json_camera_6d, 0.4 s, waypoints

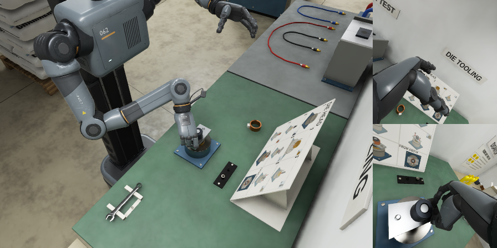R 18 72 1028, 4 66 75, 17 74 -65, 0, tips 15 34 108, 25 59 109, 6 43 69, -13 40 61. L 172 -324 901, 1 90 -43, -100 3 5, 96, tips 17 13 122, 29 -106 123, 6 -107 125, -18 -107 121. Base. Camera 918, -3 -65 -76
{"right": {"position": [0.018, 0.072, 1.028], "rotation": [0.984, -0.155, 0.083, 0.172, 0.739, -0.651], "gripper": 0.000, "thumb": [0.015, 0.034, 0.108], "index": [0.025, 0.059, 0.109], "middle": [0.006, 0.043, 0.069], "ring": [-0.013, 0.040, 0.061]}, "left": {"position": [0.172, -0.324, 0.901], "rotation": [-0.060, -0.428, -0.902, -0.998, 0.031, 0.051], "gripper": 0.096, "thumb": [0.017, 0.013, 0.122], "index": [0.029, -0.106, 0.123], "middle": [0.006, -0.107, 0.125], "ring": [-0.018, -0.107, 0.121]}, "base": [0.000, 0.000, 0.000]}

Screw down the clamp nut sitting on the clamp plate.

{"right": {"position": [0.019, 0.076, 1.025], "rotation": [0.618, -0.605, 0.501, 0.785, 0.448, -0.428], "gripper": 0.004, "thumb": [0.016, 0.032, 0.108], "index": [0.025, 0.061, 0.109], "middle": [0.006, 0.043, 0.070], "ring": [-0.013, 0.040, 0.061]}, "left": {"position": [0.171, -0.324, 0.900], "rotation": [-0.060, -0.427, -0.902, -0.998, 0.031, 0.052], "gripper": 0.096, "thumb": [0.017, 0.013, 0.122], "index": [0.029, -0.106, 0.124], "middle": [0.006, -0.107, 0.125], "ring": [-0.018, -0.107, 0.121]}, "base": [0.000, 0.000, 0.000]}
